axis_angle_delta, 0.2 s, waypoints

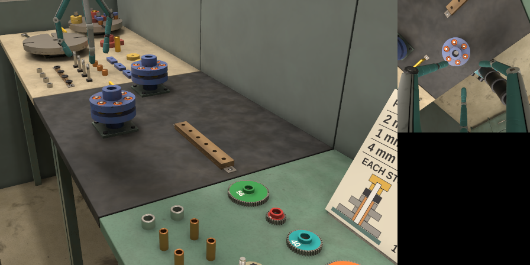R 387 -34 216, -1 -2 -100, -100 -9 1, 89, tips 0 -51 199, 44 26 200, -44 25 199. Base. Camera -190 -977 524, 64 63 -44, 70 -71 1

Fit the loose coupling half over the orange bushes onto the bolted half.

done
